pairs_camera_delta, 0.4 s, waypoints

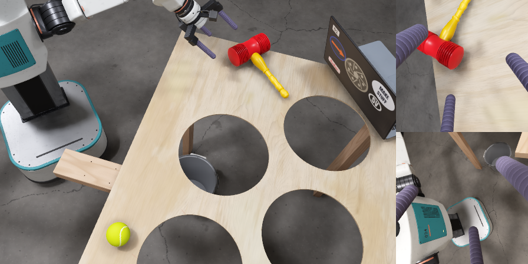R -648 -149 955, 63 0 78, 61 62 -49, 116. L 67 -308 1190, 65 41 64, -30 91 -28, 116. Camera 1984, 3 -49 -87

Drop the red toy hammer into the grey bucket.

R: position x=+0 y=+0 z=+0 rotation rx=+0.0 ry=+0.1 rz=+0.0 | L: position x=+36 y=+2 z=+45 rotation rx=+6.2 ry=-4.8 rz=-14.5
